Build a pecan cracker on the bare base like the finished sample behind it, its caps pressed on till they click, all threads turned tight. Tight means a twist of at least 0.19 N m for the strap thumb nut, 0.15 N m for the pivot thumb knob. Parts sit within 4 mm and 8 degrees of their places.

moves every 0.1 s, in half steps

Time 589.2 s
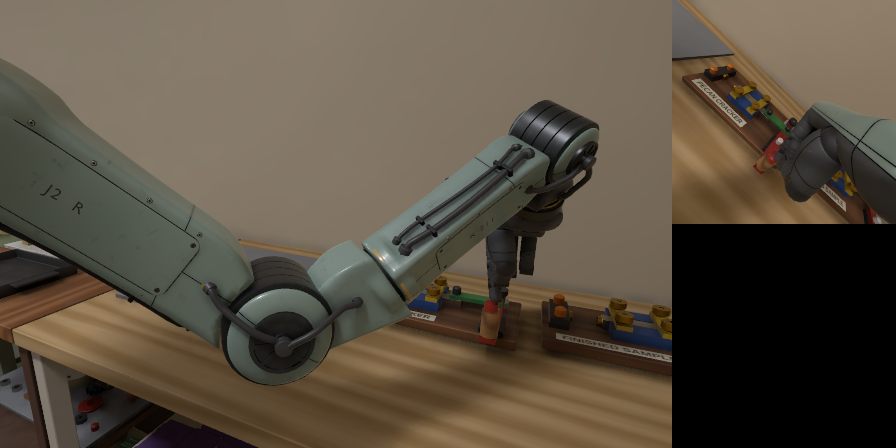C515 R561565391500600501529499596000t527553597i523557649m508552590r486548580e485550340

R500492500i499506502
R500486500i499506502
R500486500i499500500
Ri500496499
R500498500i501496499
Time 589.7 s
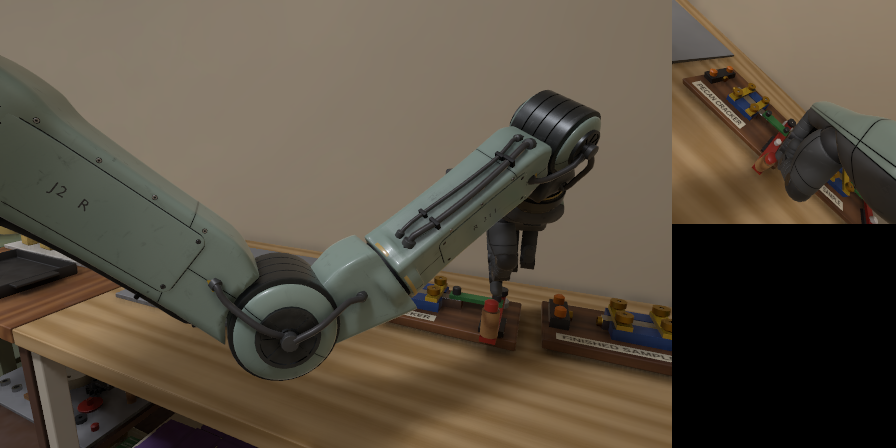C515 R561563391500600500529500596000t527553596i523560650m508552590r486548580e486549341

hold
hold
R494488519
R489474539
R488464549
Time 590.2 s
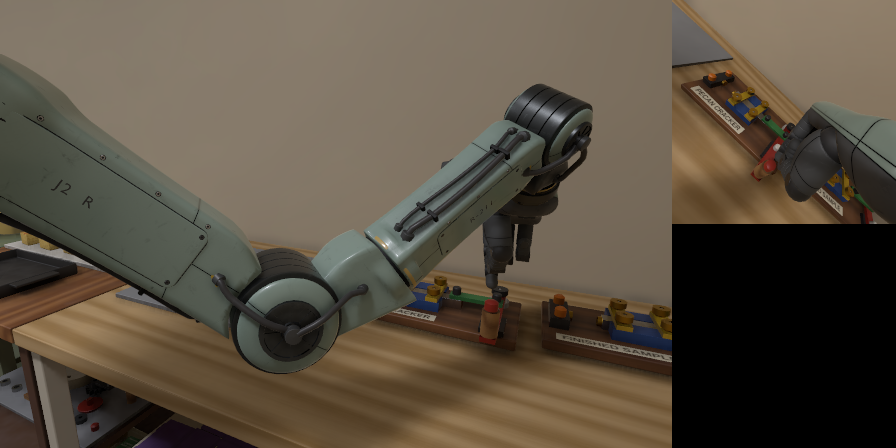C515 R560560395500600500529500596000t527553596i523558649m508552590r486548580e486548343

R486460547
R486458544
R487458543
R487462546
R489468547
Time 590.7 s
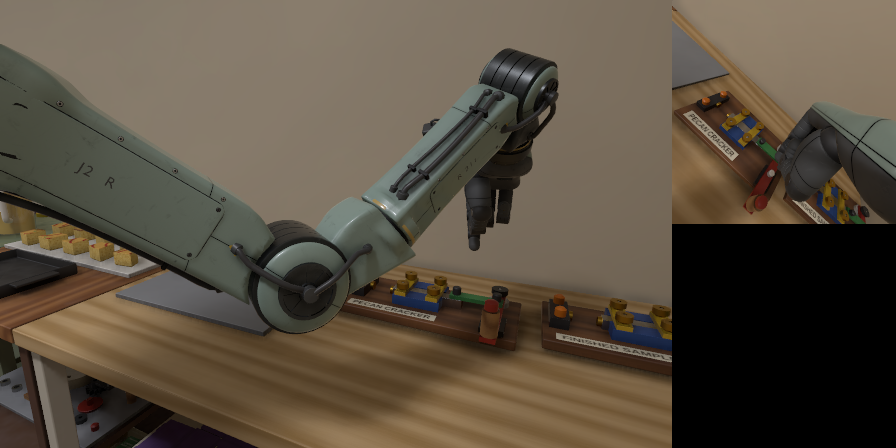C515 R557549408500600500529500596000t527553596i523558649m508552590r486548580e488542351

R486478547
R489486541
R492494526
hold
hold
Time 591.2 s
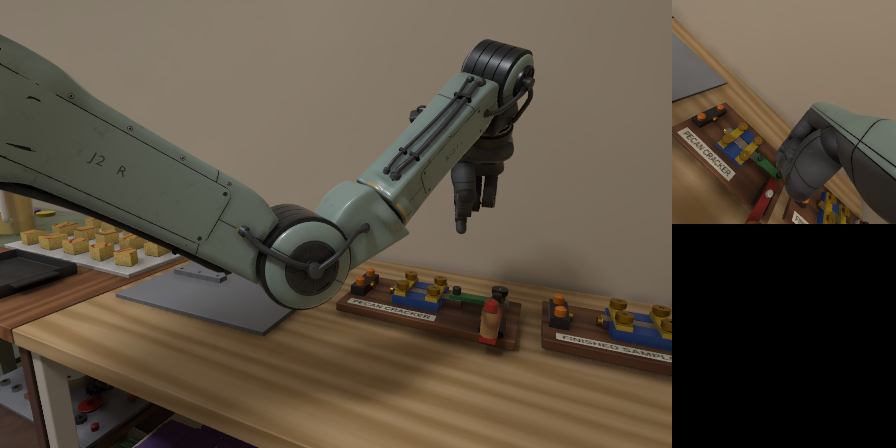C515 R554546417500600500529500596000t527553596i523558649m508552590r486548580e488539356

hold
Rt500500503i499503501m500500501
Rt499498521i499517504m499501513r500499506
Rt496478545i499541505m498513537r499503531
Rt494451547i502556500m497546554r498527556
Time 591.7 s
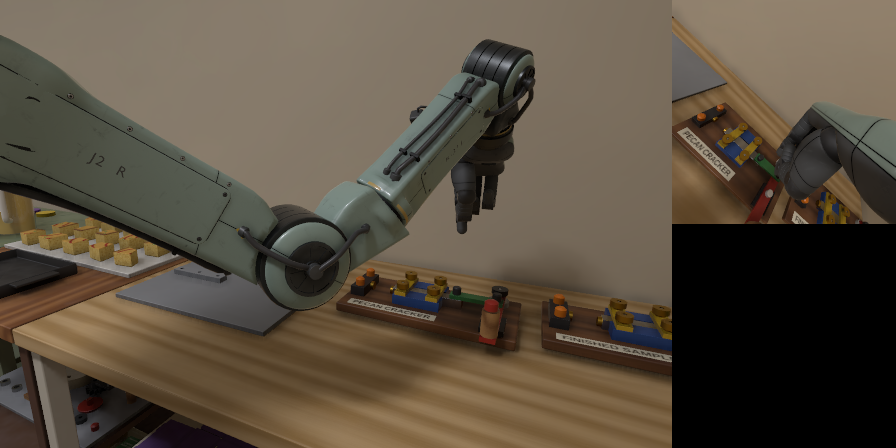C515 R554546417500600500529500596000t527552611i522570652m507552599r486547585e488539356

Rt494440527i504541497m498568542r497569555
Rt497460507i505526495m499557519r499566531
Rt499481497m500528502r500546506
Rt499493498m500509499r500519498
hold
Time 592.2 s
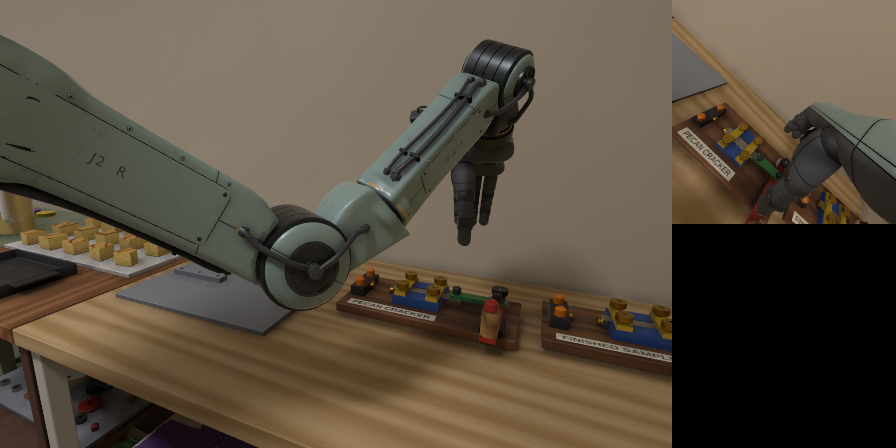C515 R554546417500600500529500596115t520490648i527624649m505623650r484621647e488539356

hold
hold
Rr500501500
hold
hold
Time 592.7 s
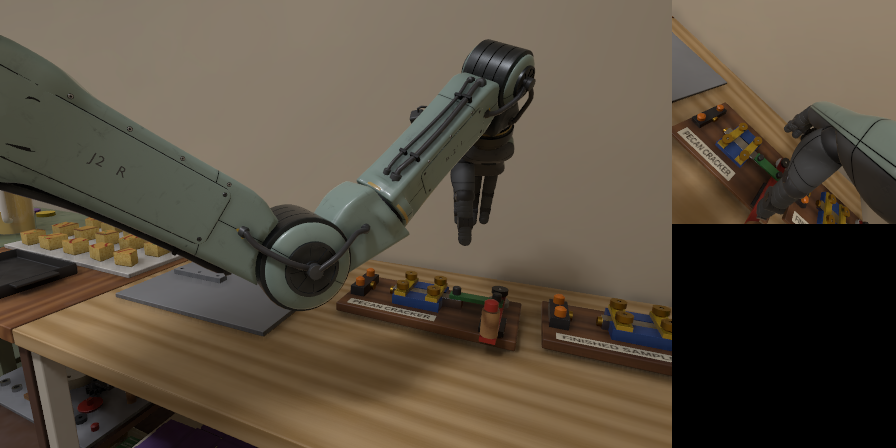C515 R554546417500600500529500596115t519487647i527625649m505625650r484626646e488539356

hold
hold
hold
hold
hold
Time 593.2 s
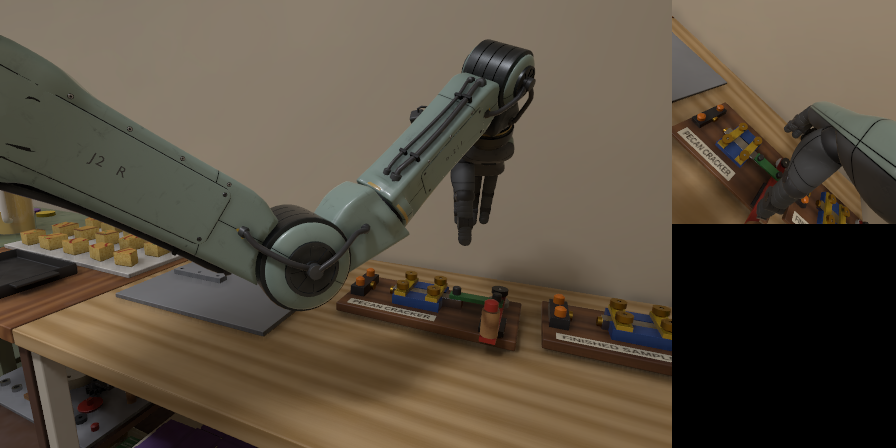C515 R554546417500600500529500596115t519487647i527625649m505625650r484627646e488539356

done
